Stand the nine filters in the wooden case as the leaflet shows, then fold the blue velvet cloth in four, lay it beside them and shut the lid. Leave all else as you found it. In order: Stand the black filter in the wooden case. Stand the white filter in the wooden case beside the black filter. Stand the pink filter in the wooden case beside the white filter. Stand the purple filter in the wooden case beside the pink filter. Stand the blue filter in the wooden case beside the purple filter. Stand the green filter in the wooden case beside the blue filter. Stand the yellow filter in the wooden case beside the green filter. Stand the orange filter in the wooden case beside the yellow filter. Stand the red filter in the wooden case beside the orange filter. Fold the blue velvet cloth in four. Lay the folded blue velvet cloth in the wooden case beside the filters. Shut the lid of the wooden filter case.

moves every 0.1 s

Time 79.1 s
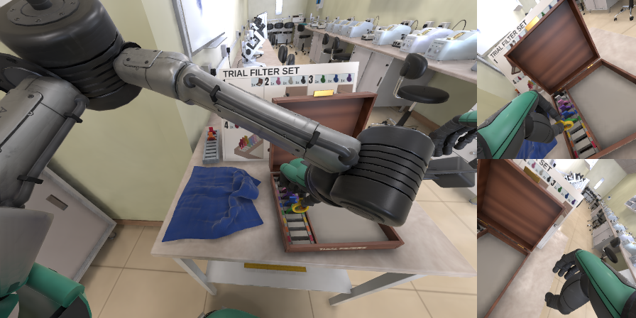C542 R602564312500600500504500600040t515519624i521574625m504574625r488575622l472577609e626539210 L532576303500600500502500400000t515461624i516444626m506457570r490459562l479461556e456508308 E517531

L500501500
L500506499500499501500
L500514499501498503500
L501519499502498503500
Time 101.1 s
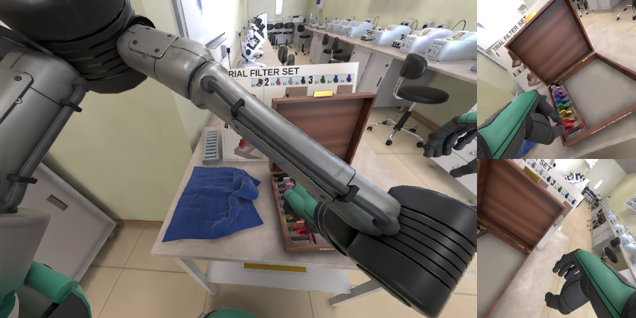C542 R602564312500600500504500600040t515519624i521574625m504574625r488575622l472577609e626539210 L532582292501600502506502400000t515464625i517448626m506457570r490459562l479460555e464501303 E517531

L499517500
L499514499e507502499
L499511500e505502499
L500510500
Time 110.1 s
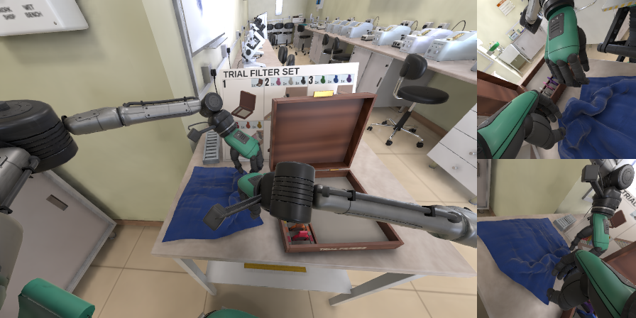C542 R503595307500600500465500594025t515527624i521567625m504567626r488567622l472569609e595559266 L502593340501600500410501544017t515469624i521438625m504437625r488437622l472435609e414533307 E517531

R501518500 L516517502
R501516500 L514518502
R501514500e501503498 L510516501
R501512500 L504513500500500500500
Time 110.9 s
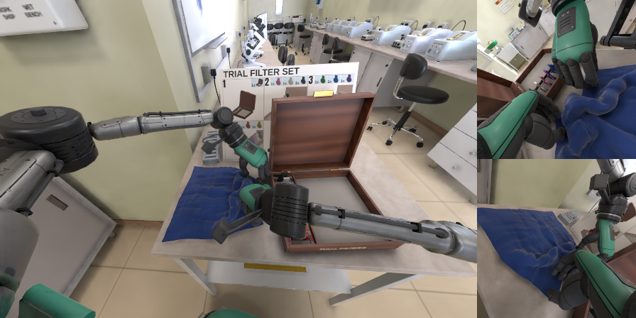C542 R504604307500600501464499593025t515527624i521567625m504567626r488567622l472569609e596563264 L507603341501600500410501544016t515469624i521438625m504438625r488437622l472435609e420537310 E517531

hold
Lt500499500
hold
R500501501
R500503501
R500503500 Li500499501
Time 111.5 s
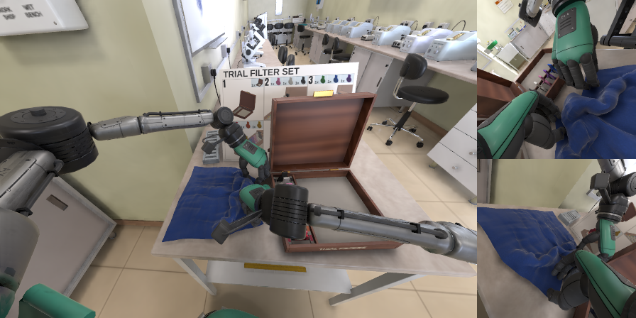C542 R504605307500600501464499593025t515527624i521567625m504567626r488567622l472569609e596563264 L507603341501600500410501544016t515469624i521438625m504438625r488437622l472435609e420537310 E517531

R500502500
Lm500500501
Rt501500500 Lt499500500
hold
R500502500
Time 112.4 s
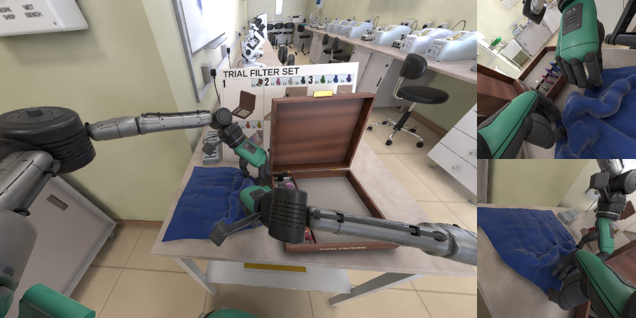C542 R503605306500600501468499595023t515529624i521567625m504567626r488567622l472569609e595564264 L507603342501600500408501538015t515468624i521438625m504438625r488437622l472435609e419537309 E517531

R501502492500505500500t501498501 L499503505502488500500t500501500e493494497
R501502491499505500500 L499503505502488500500i500498501
R501502491499506500500t501497501 L499503506502487500500
R501502491500506500500t501496501 L499503506501488500500m499500500
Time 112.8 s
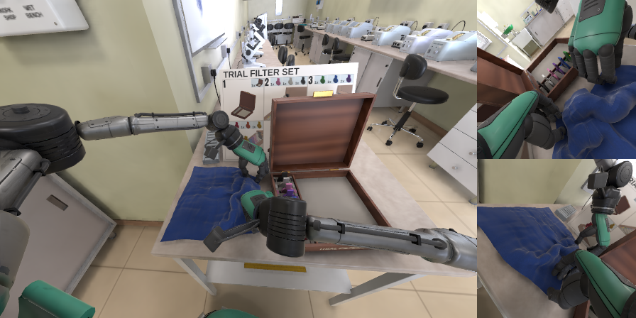C542 R504605303500600501475499597023t515529624i521567625m504567626r488567622l472569609e595565264 L507603344501600502402501522016t515469624i521438625m504437625r488437622l472435609e416535308 E517531

R501502493500504500500 L499503504501491500500
hold
Rt500495501 Lm501500500
R500502500 L499503501500500501500m501500500
hold
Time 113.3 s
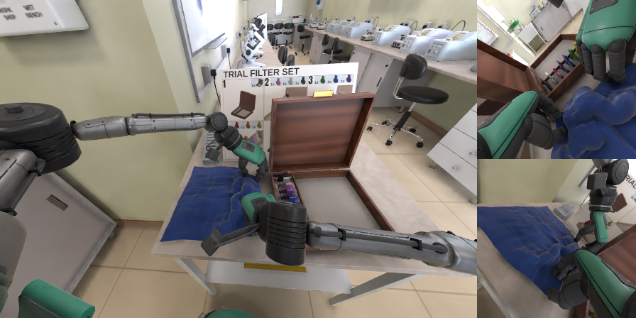C542 R504605302500600501477499597024t516528624i521567625m504567626r488567622l472569609e594566263 L507603345501600503401501517016t515469624i521438625m504437625r488437622l472435609e415534308 E517531

hold
R501502497500501500500t500495500 L500503502500497500500
R502503493500503500500 L500503503501493500500
R503503490500505500500t499496500 L500503505501489501500
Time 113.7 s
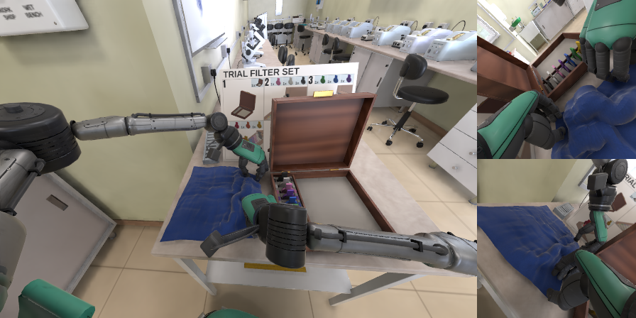C542 R504605300500600501479499598025t515526624i521567625m504567626r488567622l472569609e594566263 L508603345502600503401501513016t515469624i521438625m504437625r488437622l472435609e415534307 E517531

R502502489500506500500 L499503506501487501500
R502502489500506500500 L499503507502486500500
R502502488500507499500 L499503507502485500500e498489498
R502502488499507499500 L499503507502485500500e500487499
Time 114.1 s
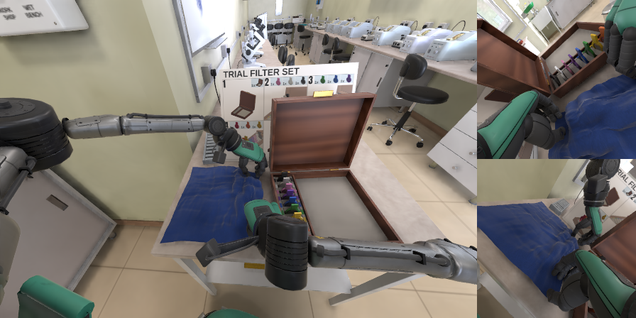C542 R505605296500600501487499599026t515526624i521567625m504567626r488567622l472569609e593568263 L508603348501600505400502494016t515469624i521438625m504437625r488437622l472435609e413531307 E517531

R501502489499506500500t500498501e496502502 L500503506501486501500
R501503492500505500500 L500503505501488500500
R501503494500504500500 L500503504501491500500
R501503496t500498501
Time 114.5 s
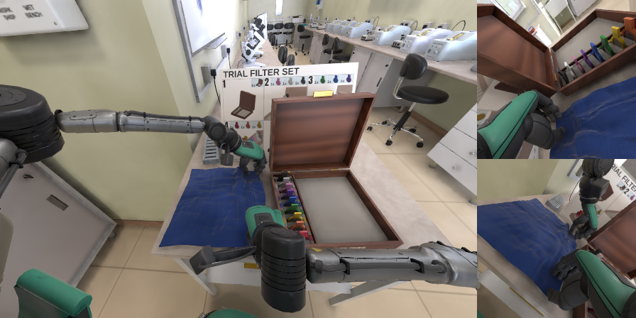C542 R505605293500600501495499600024t515528624i521567625m504567626r488567622l472569609e592568264 L508603350501600507402502478016t515469624i521438625m504437625r488437622l472435609e414527306 E517531

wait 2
Rt500496501
R500503499
R500499499t500490501i500505500m500505500r500505500l500505500 L499499500t499507500i500490500m500494500r500494500l500494500
R500492499t500485500i500508500m500508500r500508500l500508500 L498493500500499501500t499514500i500483500m500488500r500490500l500489500
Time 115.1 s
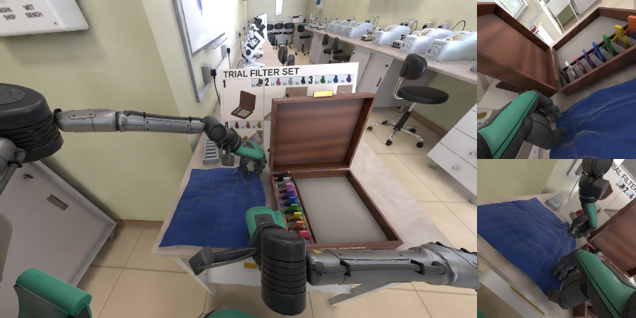C542 R506604292500600501495499600026t515527625i521567625m504567626r488568622l472570609e592569264 L508602350501600507403502477018t515470624i521437625m504437625r488436622l472435609e414527306 E517531

R500486502500502500500t500485500 L497487500500498501500i500482500r500490500l501489500
R500481507500505500500t500496499 L494483500500495501500t500507500i500493500r500493500
R501481513500509500500t500503500 L488484498500491500500i500501500l500497500
R502481520500513500500t500505500 L483487497500487500500t501499500i500505500
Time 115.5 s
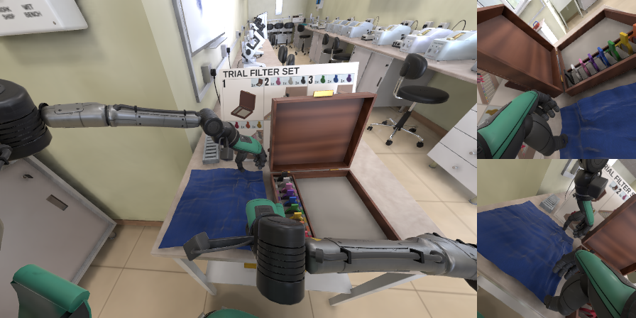C542 R506598295500600501501499600044t515516625i521574625m504575626r488575622l472577609e589567266 L505597349499600507404501471043t514482624i521422625m504426625r488426622l473424609e411523304 E517531

R502483523500515500500e486489514 L480489497500485500500e481496487
R501484523500514500500e488481516 L481490498500486500500e482500488
R501486519500511499500e491479514 L485492498500488500500
R501490513500508500500e494483510 L489494498500491501500
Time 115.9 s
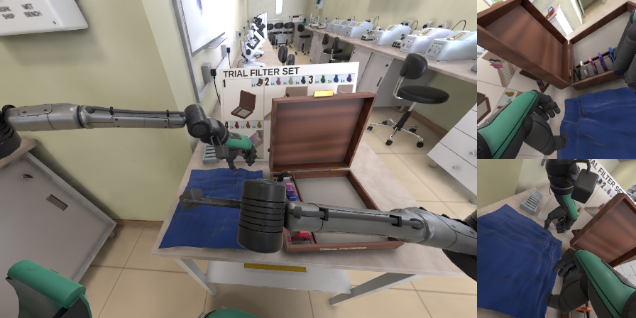C542 R506592304500600500520500598041t515519625i521574625m504575626r488575622l472577609e585561271 L498593348499600507412502453040t515481624i521426625m504426625r488425622l472423610e404522299 E517531

R501494507500505500500e497489506 L494496498500495501500
R501498503500503500500
hold
L500500500500500500500
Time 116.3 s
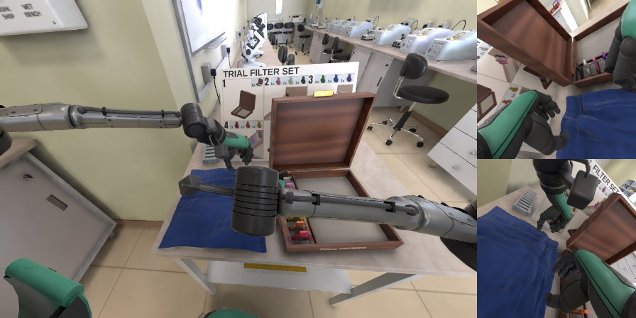C542 R507590306500600500525500597041t515519625i521574625m504575626r488575622l472577609e584558273 L496592348497600507414501449040t515481624i521426625m504426625r488425622l472423610e403522298 E517531

hold
R500499500
R500495500e498504496 L501495499e497507499
R500487500501500500500e495505491 L501487499e495510497
R499479499e493502486 L500478500e494506495
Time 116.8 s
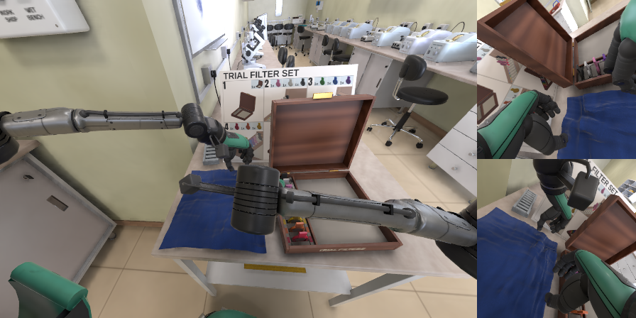C541 R507590307500600501525499597041t515519625i521574625m504575626r488575622l472577609e583562272 L496592349498600507414501449040t515481624i521426625m504426625r488425622l472423610e402526298 E517531

R500473498e491496485 L499472499501500500500e496500494
R500471499e491493485 L499470499e498496494
R501475500e493490486 L500475499e499492494
R500477500e493488487 L500477500e501490495
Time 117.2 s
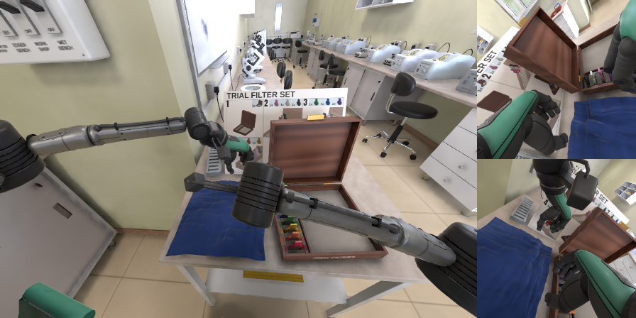C538 R509590312500600501525499597041t515519625i521574625m504575626r488575622l472577609e581570272 L498591354498600508414502449040t515481624i521426625m504426625r488425622l472423610e403536302 E517531

R500479500e494487488 L500479500e501489495
R500479500e494487488 L501479500e502489496
R500479500e494487488 L501480500e502489496
R500480500e494487488 L500480500e502490495
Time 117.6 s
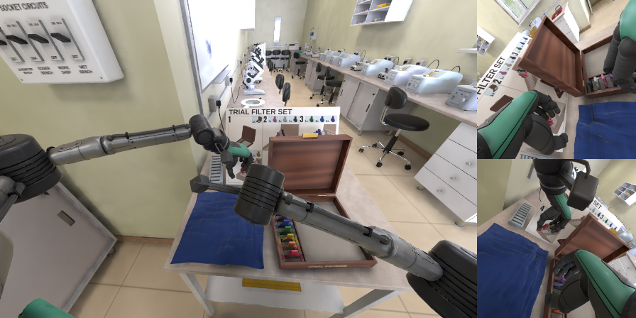C536 R510592316500600501525499597041t515519625i521574625m504575626r488575622l472577609e580575271 L500593358497600508414502449040t515481624i521426625m504426625r488425622l472423610e405542304 E517531

R500479500e492488488 L500480500e502491495
R500481500e491491486 L500482500499500500500e503494495
R500485500e491493484 L501485500e504496495
R501493500e490501486 Le503504495
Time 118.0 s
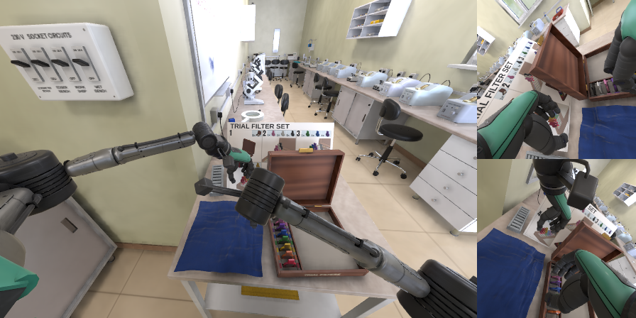C534 R511594320500600501526499597041t515519625i521574625m504575626r488575622l472577609e578582269 L501596362498600507414501449040t515481624i521426625m504426625r488425622l472423610e407549306 E517531

Re492506491
R500502500499500500500
R500499501
hold
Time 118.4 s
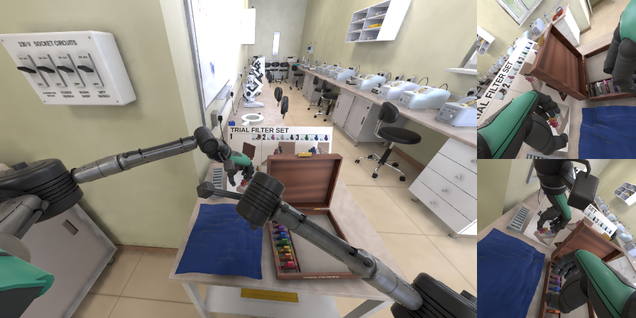C534 R511596320500600500525500597041t515519625i521574625m504575626r488575622l472577609e576585267 L501598363497600506414501449040t515481624i521426625m504426625r488425622l472423610e408553306 E517531

hold
B500499501
B499496508
B498489520
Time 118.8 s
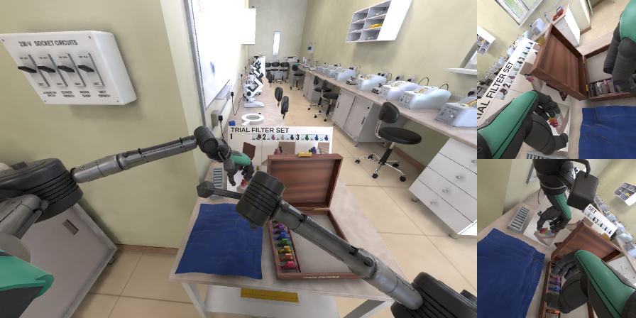C534 R511596320500600500525500597041t515519625i521574625m504575626r488575622l472577609e576585268 L501598363498600507414501449040t515481624i521426625m504426625r488425622l472423610e408552306 E517531

B496481534
B495474548
B494468559
B493463569
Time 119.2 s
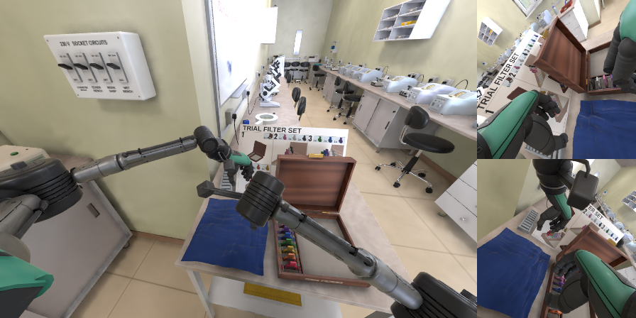C534 R511596320500600500525500597041t515519625i521574625m504575626r488575622l472577609e576585268 L501598363498600507414501449040t515481624i521426625m504426625r488425622l472423610e408552306 E517531

B492459576
B492457581
B493456582
B493456581
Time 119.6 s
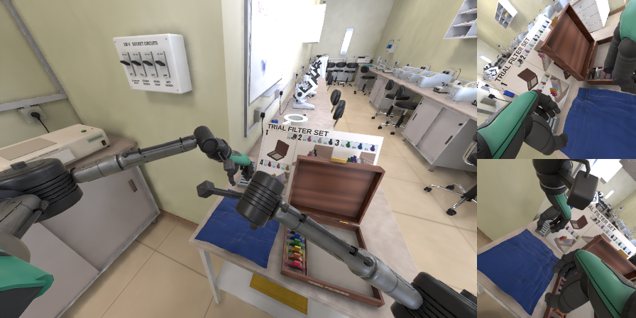C534 R511596321500600500525500597041t515519625i521574625m504575626r488575622l472577609e576585268 L501598363498600507414501449040t515481624i521426625m504426625r488425622l472423610e408552307 E517531

B493458578
B493462572
B494467563
B494473552
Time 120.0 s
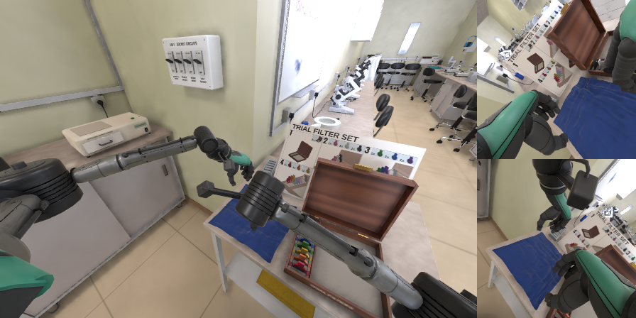C534 R511596321500600500526500597041t515519625i521574625m504575626r488575622l472577609e576585268 L501598363498600507414501449040t515481624i521426625m504426625r488425622l472423610e407552307 E517531

B495479539
B497487525
B499494511
hold
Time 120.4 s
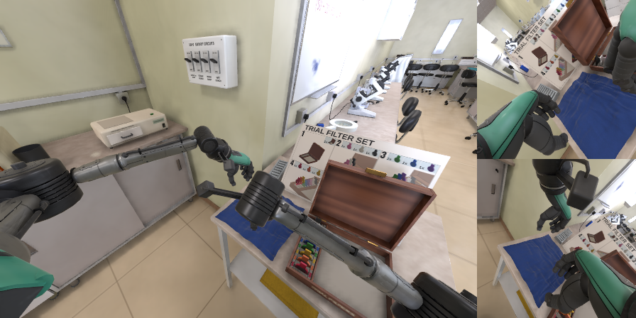C534 R511596321500600501526499597041t515519625i521574625m504575626r488575622l472577609e576585268 L501597363497600507414501449040t515481624i521426625m504426625r488425622l472423610e407552307 E517531

hold
hold
hold
hold
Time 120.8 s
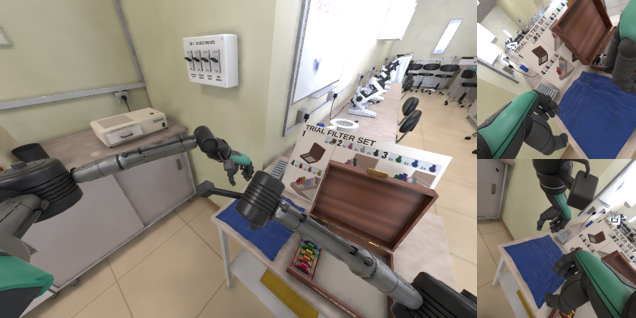C534 R511596320500600500525500597041t515519625i521574625m504575626r488575622l472577609e576585268 L501598363498600507414501449040t515481624i521426625m504426625r488425622l472423610e408552306 E517531

hold
hold
hold
E492506
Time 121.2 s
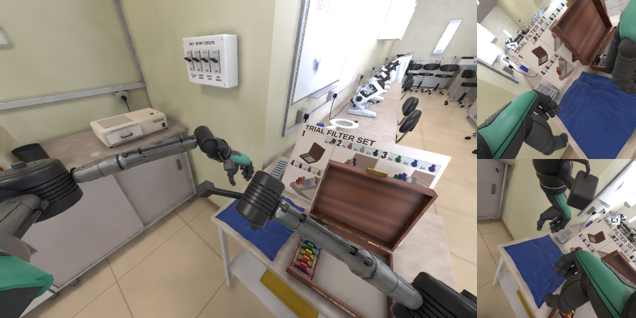C534 R511596320500600500525500597041t515519625i521574625m504575626r488575622l472577609e576585268 L501598363498600507414501449040t515481624i521426625m504426625r488425622l472423610e408552306 E517531

E468521
E438541
E414556
E411558
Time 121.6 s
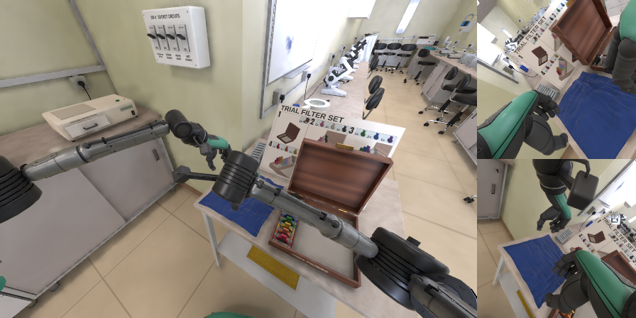C541 R495594322500600500507500600041t515519625i521574625m504575626r488575622l472577609e568583282 L477595361496600506424501435040t515481624i521426625m504426625r488425622l472423610e396550289 E506538

E432544
hold
hold
hold
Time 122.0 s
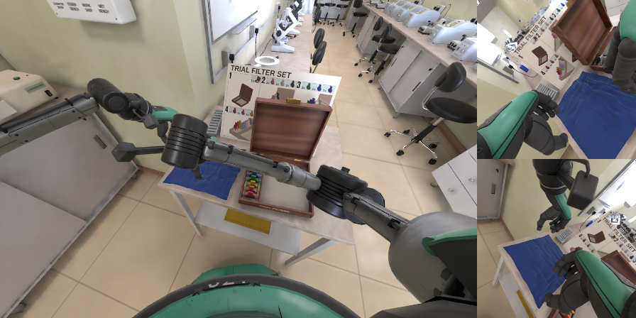C550 R475591319500600500484500599041t515519625i521574625m504575626r488575622l472577609e555580297 L448593354495600505441501419040t515481624i521426625m504426625r488425622l472423610e386548265 E493546

hold
hold
hold
R504505505500502501500e507496503 L500504502500498499500
R508510512500506501500e514494505 L499509504499496498500
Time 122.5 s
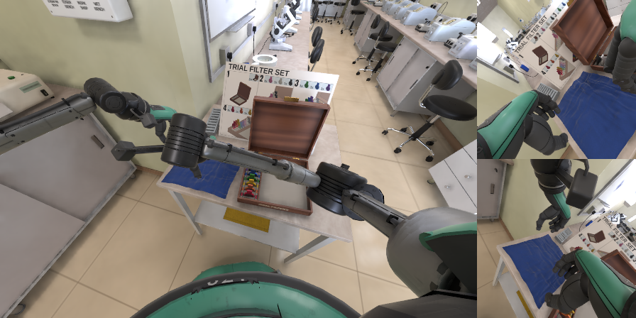C550 R475592320500600500486500599041t515519625i521574625m504575626r488575622l472577609e556580298 L447594354496600505443502418040t515481624i521426625m504426625r488425622l472423610e386548264 E493546

R514518522501510502500e519497501 L499517507498493496500
R517524529501513504500e520504496 L498521510497491495500
R521530535501515505500 L498527512497489493500
R524533538501517505500 L497529514497487493500
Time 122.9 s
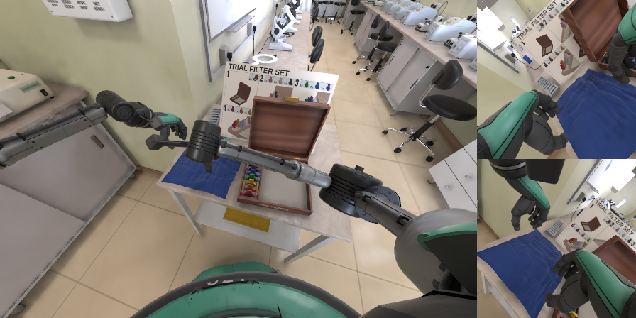C550 R482602332495600502504498600041t515519625i521574625m504575626r488575622l472577609e563580297 L447603358503600501455502411040t515481624i521426625m504426625r488425622l472423610e387551266 E493546

R525535539501518505500 L497531514497487493500
R523537536501518505500 L497532513497489494500
R520536532501512503500 L498532511499493496500
R516533526 L498530510
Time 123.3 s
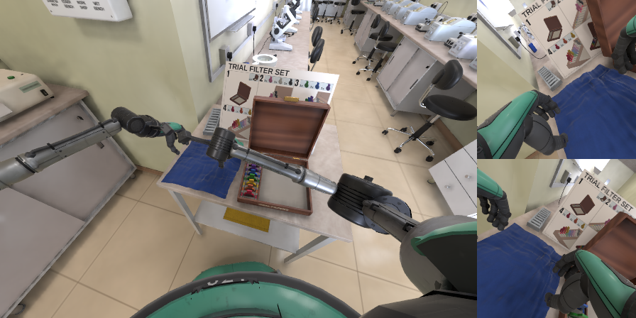C550 R490617346490599504524498597041t515519625i521574625m504575626r488575622l472577609e569584293 L446615363511599498467502406040t515481624i521426625m504426625r488425622l472423610e391557268 E493546

R512526519 L499523508
R508518512 L499517505
R503509505 L500508502
R501503501
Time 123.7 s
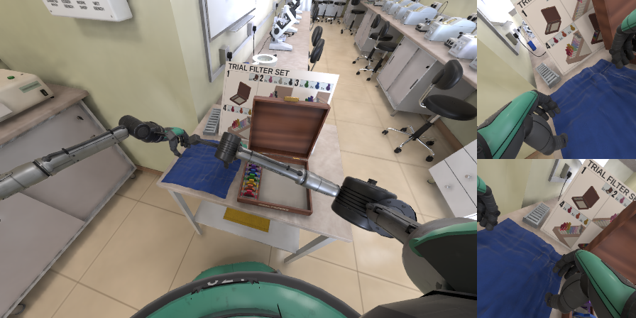C550 R493624351490599504524498597041t515519625i521574625m504575626r488575622l472577609e571585291 L445622365511599499467502406040t515481624i521426625m504426625r488425622l472423610e393560269 E493546

hold
L500500500
L500500500
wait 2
R499500499
hold
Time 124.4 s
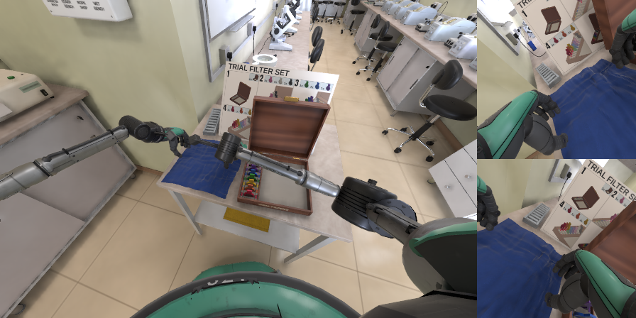C550 R493623351490599504524498597041t515519625i521574625m504575626r488575622l472577609e571585291 L445622365511599499467503406040t515481624i521426625m504426625r488425622l472423610e393560269 E493546

hold
hold
R500507499 L500508500
R500515499500501500500 L500516500
R500521499 L501521499499500500500
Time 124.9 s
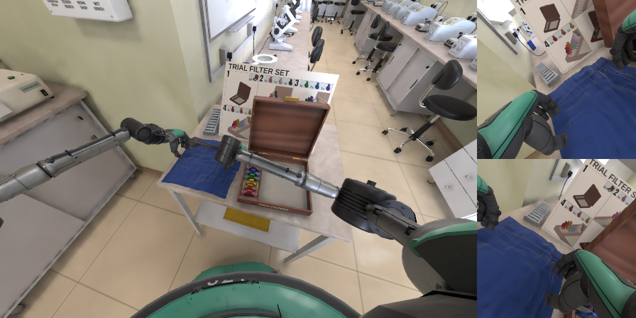C550 R493626350490599504524498597041t515519625i521574625m504575626r488575622l472577609e570586291 L445625365511599499467502406040t515481624i521426625m504426625r488425622l472423610e394561269 E493546

R500520499 L501519500e505504503
R500517499 L501516500
R500513500 L500513500
R500511500 L501512499
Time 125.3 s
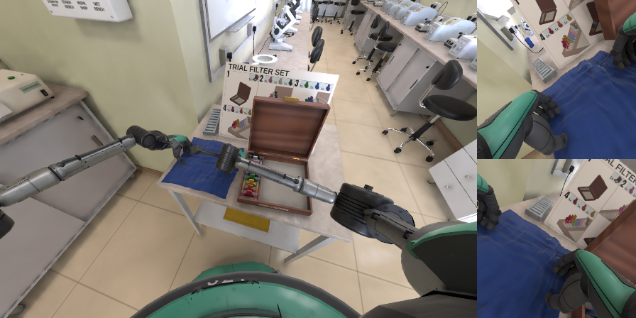C550 R493634350490599504524498597041t515519625i521574625m504575626r488575622l472577609e570588289 L446632365511599498467502406040t515481624i521426625m504426625r488425622l472423610e396563270 E493546

R500510500 L500510500
R500506500 L500506500
R500503499
hold
